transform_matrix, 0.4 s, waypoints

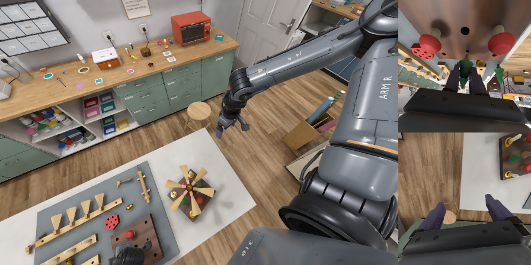R 370 -385 297, 0 0 -100, 0 100 0, 94. L 324 325 104, 30 53 -79, -86 50 0, 25. Base. Camera 208 -47 861, 37 -35 -86, -69 -72 0
right matrix: -1.000 0.000 0.001 0.370 0.000 1.000 0.002 -0.385 -0.001 0.002 -1.000 0.297; gripper: 0.094
left matrix: -0.399 -0.865 0.305 0.324 -0.685 0.502 0.527 0.325 -0.609 0.002 -0.793 0.104; gripper: 0.025
base: 0.000 0.000 0.000

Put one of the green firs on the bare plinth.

right matrix: -1.000 0.000 0.001 0.370 0.000 1.000 0.003 -0.385 -0.001 0.003 -1.000 0.297
left matrix: -0.402 -0.862 0.310 0.324 -0.683 0.507 0.525 0.325 -0.610 0.000 -0.792 0.102; gripper: 0.000
